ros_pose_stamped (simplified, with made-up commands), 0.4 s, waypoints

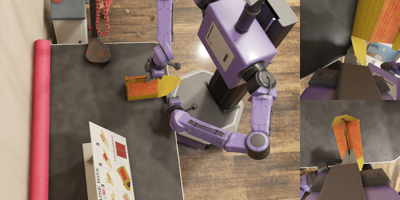R 468 -12 120, 19 -4 -98, -27 -96 -1, 3. L 391 70 18, -22 -80 -56, -15 -54 83, 0. Base. Camera 947 646 1654, -26 -33 -91, -90 42 10
right_pose: {position: {x: 0.4679, y: -0.0117, z: 0.1197}, orientation: {x: 0.986, y: -0.134, z: 0.096, w: 0.008}}
right_gripper: {position: 0.0030}
left_pose: {position: {x: 0.3913, y: 0.0702, z: 0.0180}, orientation: {x: 0.875, y: -0.120, z: -0.064, w: 0.464}}
left_gripper: {position: 0.0000}
base: {forward: 0.0000, left: 0.0000, turn_left: 0.000}

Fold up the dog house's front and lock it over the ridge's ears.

right_pose: {position: {x: 0.4679, y: -0.0117, z: 0.1137}, orientation: {x: 0.986, y: -0.134, z: 0.101, w: 0.010}}
right_gripper: {position: 0.0004}
left_pose: {position: {x: 0.3961, y: 0.0569, z: 0.0530}, orientation: {x: 0.834, y: -0.114, z: -0.074, w: 0.534}}
base: {forward: 0.0000, left: 0.0000, turn_left: 0.001}
